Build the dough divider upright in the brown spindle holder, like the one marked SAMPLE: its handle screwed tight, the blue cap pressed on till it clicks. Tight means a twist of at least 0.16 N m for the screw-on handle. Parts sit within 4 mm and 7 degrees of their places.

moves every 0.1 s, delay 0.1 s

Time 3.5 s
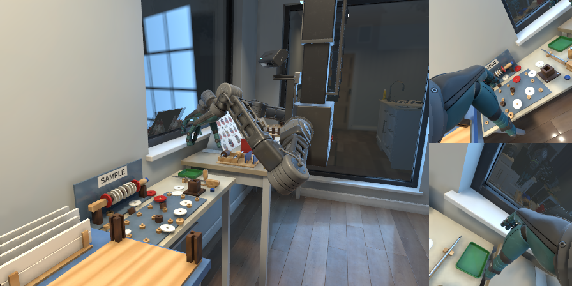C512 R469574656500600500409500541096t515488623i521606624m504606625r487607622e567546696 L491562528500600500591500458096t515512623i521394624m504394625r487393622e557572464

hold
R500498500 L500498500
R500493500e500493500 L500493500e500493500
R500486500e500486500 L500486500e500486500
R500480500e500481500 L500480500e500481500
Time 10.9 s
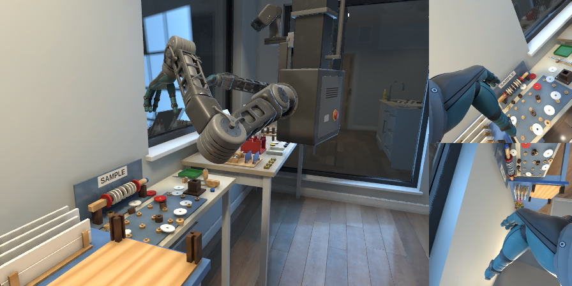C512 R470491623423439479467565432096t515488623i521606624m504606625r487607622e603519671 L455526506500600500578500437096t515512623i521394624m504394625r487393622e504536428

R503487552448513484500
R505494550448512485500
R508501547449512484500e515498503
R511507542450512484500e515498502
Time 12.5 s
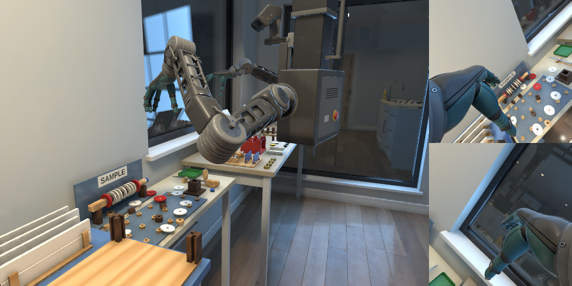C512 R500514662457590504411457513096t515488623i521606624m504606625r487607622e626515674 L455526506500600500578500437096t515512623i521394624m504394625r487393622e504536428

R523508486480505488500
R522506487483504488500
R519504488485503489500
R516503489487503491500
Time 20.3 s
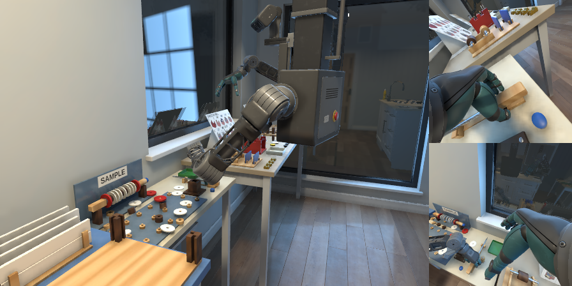C512 R519519648485591461407500536096t515488623i521606624m504606625r487607622e631515673 L494634618503600499459500409043t515483625i524424626m506424625r490459566e496581510

Lt500495500i500507500m500505500
Lt500496500i500507500m500505500
Lt500496500i500507499m500505500
Lt500495500i500507499m501505500
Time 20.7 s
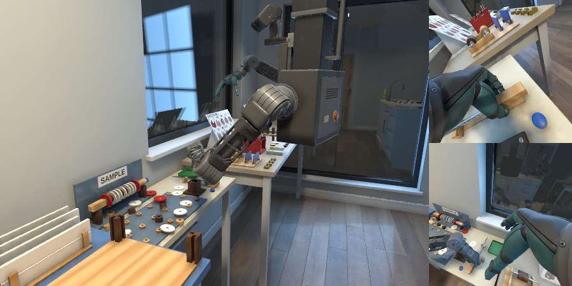C512 R519519648485591461407500536096t515488623i521606624m504606625r487607622e631515673 L494634618503600499459500409030t515476625i524433626m506430625r490459566e496581510

Lt500495500i500502500m501505500
Lt499495500m500505500
Lt499500500m500505500
Lt500498500i500502500m500501500
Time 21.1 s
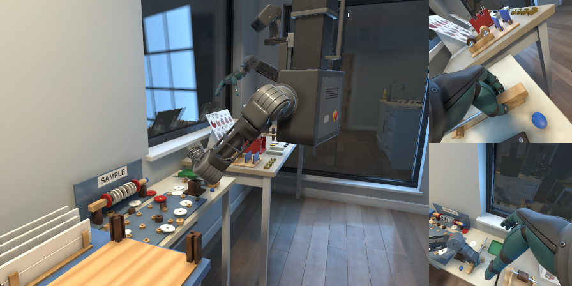C512 R519519648485591461407500536096t515488623i521606624m504606625r487607622e631515673 L494634618503600499459500409022t515473625i524436626m506436626r490459566e496581510

Lt501487496i499507498m500505497r500500499
Lt503473490i498514495m499511494r500500497
Lt504462483i497519492m499517491
L500499500t504465484m499517492r500500497
L500493500500500501500r500500497
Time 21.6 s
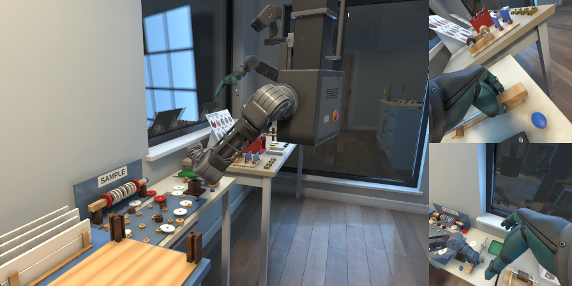C512 R519519648485591461407500536096t515488623i521606624m504606625r487607622e631515673 L494634617503600499459500409018t515470624i523438625m507437625r490459563e496581510

L500486500501500502500
L500476499503500506500r500500497
L500469497505500512500
L499472494506500515500r500499497
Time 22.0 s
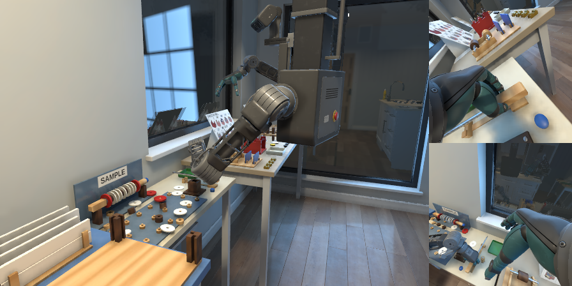C512 R519519648485591461407500536096t515488623i521606624m504606625r487607622e631515673 L494627617497600502459500409018t515470624i523437625m507437625r490459560e495580508

L498480492506500516500
L497486491506500517500
L497489491507500517500t504466485r499499498
L496489490507500517500
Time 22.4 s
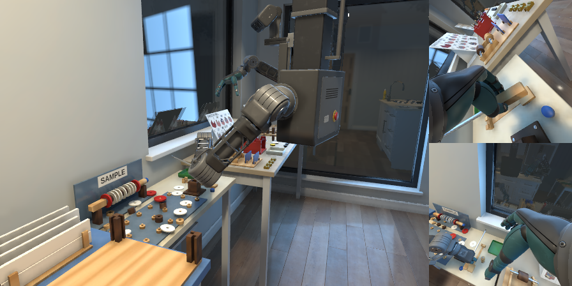C512 R519519648485591460407500536096t515488623i521606624m504606625r487607622e631515673 L492618614473595512459500409018t515470624i523437625m507437625r490458557e493580500

L495490489507500517500
L495490489507500517500
L495490489507500517500
L495490490507499517500
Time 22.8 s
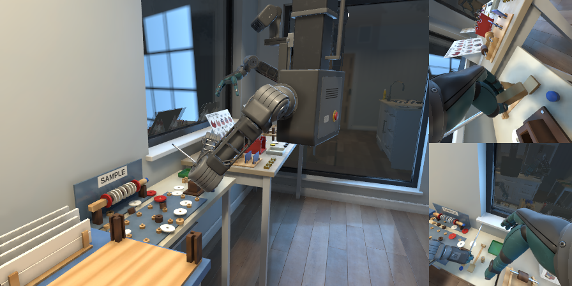C512 R519519648485591460407500536096t515488623i521606624m504606625r487607622e631515673 L489614610450584522459500409018t515470624i523437625m507437625r489458556e493580491

L494490490507499517500
L494490489507500517500
L494491489507500517500
L494492489507500517500
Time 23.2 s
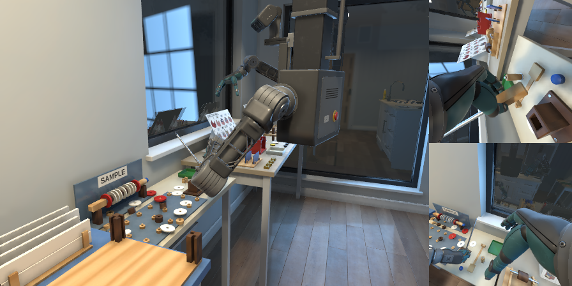C512 R519519648485591461407500536096t515488623i521606624m504606625r487607622e631515673 L486609606431566530459500409018t515470624i523437625m507437625r489458556e496582482

L494492489507500517500
L493494489507499517500
L493497489507499517500
L493500489507499518500
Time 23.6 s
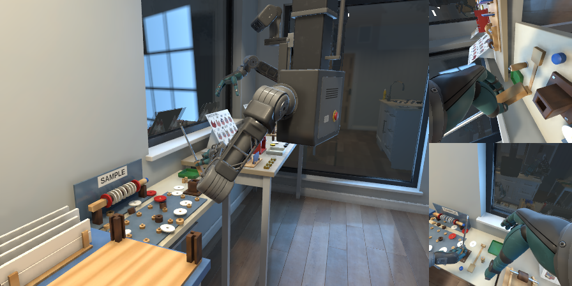C512 R519519648485591460407500536096t515488623i521606624m504606625r487607622e631515673 L482605601418544536460500408018t515470624i523437625m507437625r489458556e501583474

L492502489507500518500
L492504489507500517500
L492506489507499517500
L494507491506499514500
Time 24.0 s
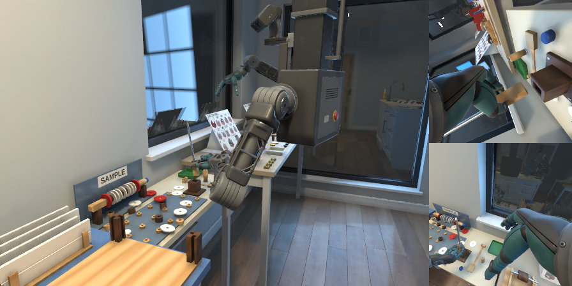C512 R519519648485591460407500536096t515488623i521606624m504606625r487607622e631515673 L479605597410518540460500408018t516470624i523437625m507437625r489458556e511587467

L496506494504500510500
L497503497502500506500
hold
hold
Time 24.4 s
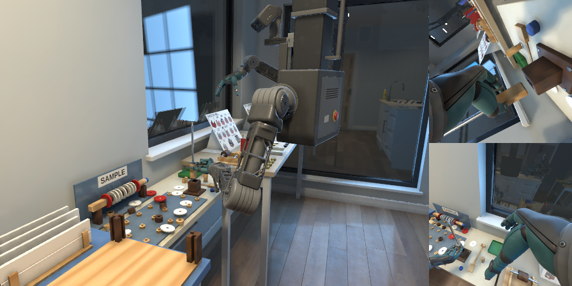C512 R519519648485591461407500536096t515488623i521606624m504606625r487607622e631515673 L477608595409504540460500408018t516470624i523437625m507437625r489458556e522591465

hold
hold
L499499500
L499498500
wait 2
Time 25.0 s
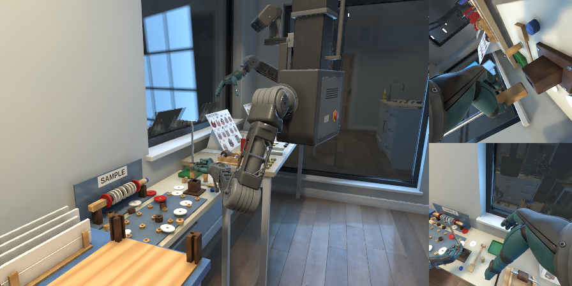C512 R519519648485591461407500536096t515488623i521606624m504606625r487607622e631515673 L477607595408504540460500408018t516470624i523437625m507437625r489458556e522591465

hold
L501500500
L502501498
L504501497
L504501496
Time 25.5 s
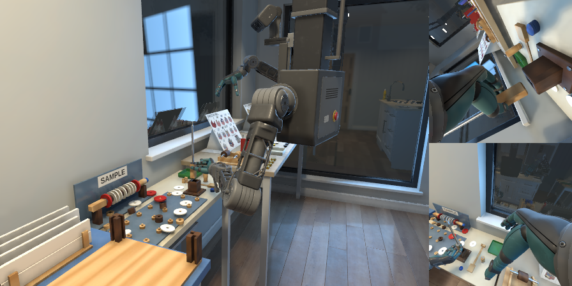C512 R519519648485591461407500536096t515488623i521606624m504606625r487607622e631515673 L478607594408504540460500408018t516470624i523437625m507437625r489458556e522591464

L504501496
L504501496499501499500
L504501496
L503501496
